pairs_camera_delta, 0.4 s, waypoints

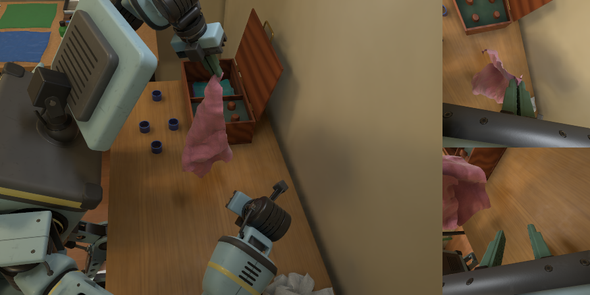R 50 155 909, -22 5 97, 82 54 16, 40. L -13 -184 839, 37 53 76, 89 1 -45, 2. Base. Camera 959, 7 -66 -74

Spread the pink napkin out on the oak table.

R: position x=-10 y=-10 z=-1 rotation rx=+7.2 ry=-1.4 rz=-7.5 | L: position x=+0 y=+1 z=+2 rotation rx=+3.9 ry=+5.9 rz=+9.3 grip=+1 | base forward=+0 left=+0 turn_left=+0.0
